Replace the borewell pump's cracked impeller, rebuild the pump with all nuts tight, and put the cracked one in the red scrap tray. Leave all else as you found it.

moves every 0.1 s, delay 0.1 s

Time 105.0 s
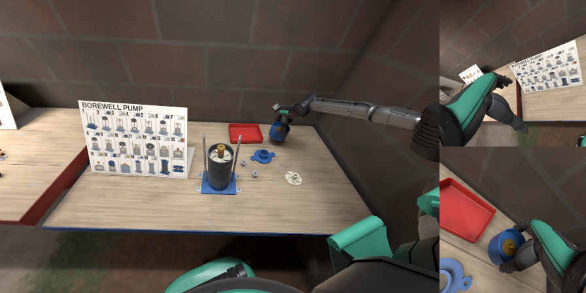C547 R581623397507600499501501600083t515500625i523598626m506598626r490543555l478542551e602541298 L407529298500600500534500406096t515512623i521394624m504394625r487393622l472396602e374535224 E480540

R498527500
R497513500
R498506500
R499505499
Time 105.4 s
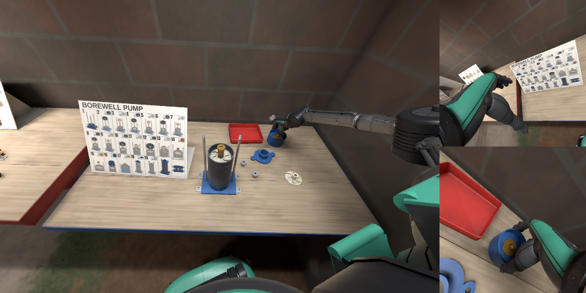C547 R582633398507600500501500600083t513500625i524598626m507598626r490543555l478542551e598546301 L407529298500600500534500406096t515512623i521394624m504394625r487393622l472396602e374535225 E480540

Rt503527500m499485500
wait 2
R499505499t503520501i499492502m500489500
R499505499500499500500t501507501i500497501m500496500
R499505499500500500500t500499500i501500500m500501500
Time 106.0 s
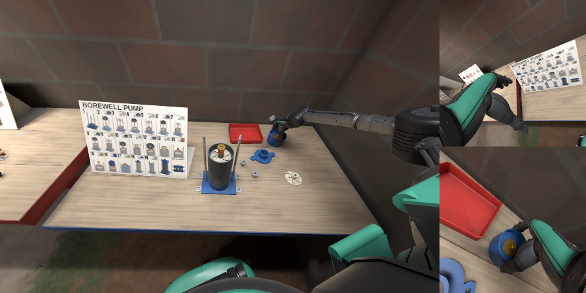C547 R582633398507600500501500600083t513499625i524598626m506598626r490543555l478542551e598546301 L407529298500600500534500406096t515512623i521394624m504394625r487393622l472396602e374535225 E480540

R499505499499502501500t500499500i500501500
R499504499499501500500t499499500m500502500
R499502499500498500500t500499500i499500500m500502500
R499501499500499500500t500495499i500501500m500506500r500499501l500499501
